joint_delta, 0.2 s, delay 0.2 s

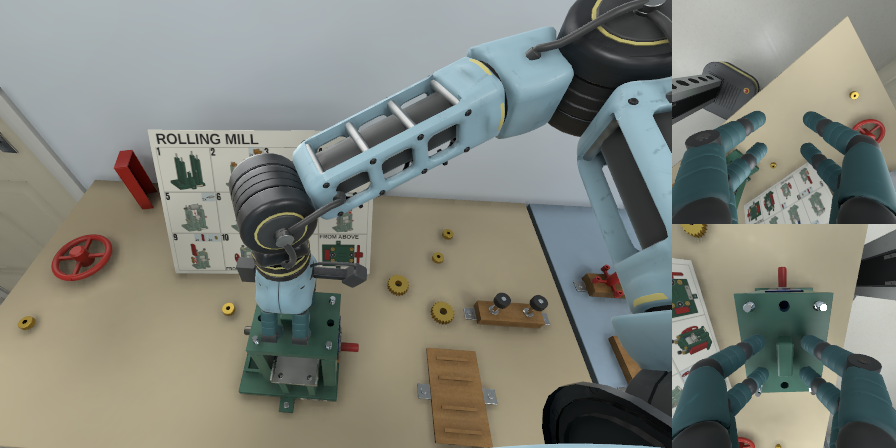R joints 108 22 -108 121 -79 71 115, 324 -16 1047, -3 2 -100, -94 34 3, 34, tips 19 -26 132, 19 24 131, -19 24 131, -19 -24 131. L joints 99 98 -84 126 -82 103 58, 333 400 1130, 0 0 -100, 87 50 0, 35, tips 18 26 131, 19 -25 131, -19 -26 131, -19 26 131. Torso joints 791. Base. Camera 126 -19 1485, 60 -17 -78, -28 -96 0

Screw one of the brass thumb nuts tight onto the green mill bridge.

R526702522552535539309502t499500499i500502500m500502500r500498500 L500499501501500501502501t501501500i500500500m500499500r500501500 B500500500
